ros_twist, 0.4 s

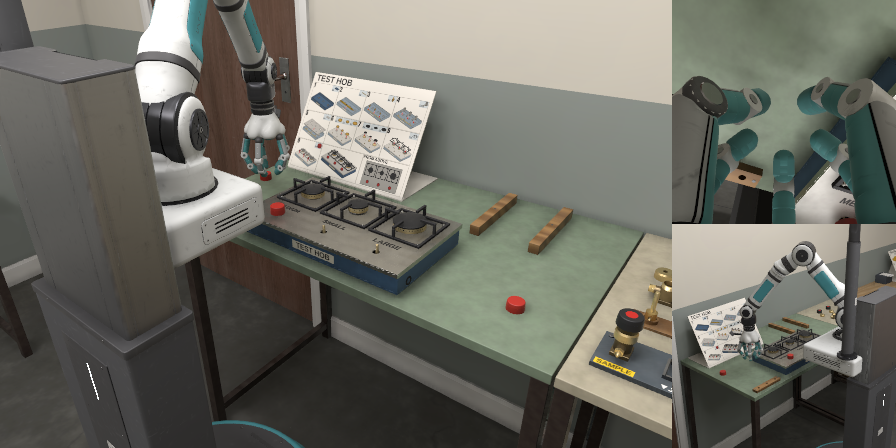R 495 236 94, -1 -1 -100, -47 -88 1, 43, tips 0 -30 147, 28 -9 146, 17 24 146, -18 24 146, -28 -9 147. Base. Camera -418 -760 632, 68 57 -47, 63 -77 -3

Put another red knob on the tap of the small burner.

twist: {linear: {x: 0.150, y: 0.183, z: -0.037}, angular: {x: 0.01, y: 0.01, z: 0.29}}
gripper: {position: 0.044}
thumb: {thumb_x: 0.000, thumb_y: 0.000, thumb_z: 0.000}
index: {index_x: 0.000, index_y: 0.000, index_z: 0.000}
middle: {middle_x: 0.000, middle_y: 0.000, middle_z: 0.000}
ring: {ring_x: 0.000, ring_y: 0.000, ring_z: 0.000}
little: {little_x: 0.000, little_y: 0.000, little_z: 0.000}
cmd_vel: {linear: {x: 0.000, y: 0.000}, angular: {z: 0.000}}
